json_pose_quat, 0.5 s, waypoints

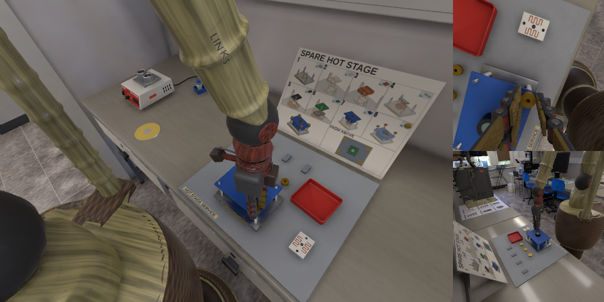R 283 271 111, 1 0 -100, -15 -99 0, 23. Base. Camera 335 0 615, -25 64 -73, 96 25 -10
{"arm": {"position": [0.283, 0.271, 0.111], "rotation": [0.001, -0.997, 0.074, -0.002], "gripper": 0.023}, "base": [0.000, 0.000, 0.000]}

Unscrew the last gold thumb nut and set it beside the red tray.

{"arm": {"position": [0.284, 0.271, 0.110], "rotation": [-0.002, -0.868, -0.496, -0.001], "gripper": 0.020}}
